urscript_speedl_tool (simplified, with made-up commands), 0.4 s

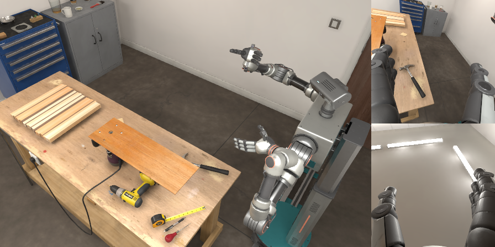R 319 791 1334, -38 -44 -81, 89 6 -46, 126, tips 0 -75 145, 23 74 147, 0 74 147, -23 74 147. L 318 1021 986, -52 25 82, 81 -17 56, 126, tips 0 76 145, 23 -74 147, 0 -74 147, -23 -74 147. Base. Camera 1501, 1 69 72, 100 -2 0

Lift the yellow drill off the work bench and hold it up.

right: speedl(in_tool([0.244, 0.145, -0.018, -1.21, 1.02, -1.55]), a=5)
right: rq_move(0)
right: set_thumb([0.000, 0.000, 0.000])
right: set_index([0.000, 0.000, 0.000])
right: set_middle([0.000, 0.000, 0.000])
right: set_ring([0.000, 0.000, 0.000])
left: speedl(in_tool([0.000, 0.000, 0.000, 0.00, 0.00, 0.00]), a=5)
left: rq_move(0)
left: set_thumb([0.000, 0.000, 0.000])
left: set_index([0.000, 0.000, 0.000])
left: set_middle([0.000, 0.000, 0.000])
left: set_ring([0.000, 0.000, 0.000])
set_base([0.000, 0.000, 0.000])
